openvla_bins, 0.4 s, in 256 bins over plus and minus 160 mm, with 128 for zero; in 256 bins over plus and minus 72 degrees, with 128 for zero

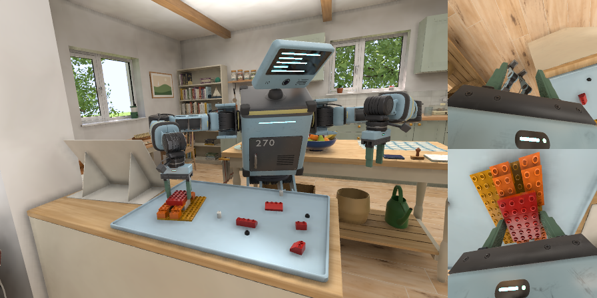R -172 178 889, 5 98 21, -98 1 19, 71. L 562 49 866, 6 98 20, -85 15 -50, 60. Base. Camera 407, -5 -98 -21

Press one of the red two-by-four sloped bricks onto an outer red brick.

145 107 121 128 128 128 164 128 128 128 128 128 128 138 128 128 128
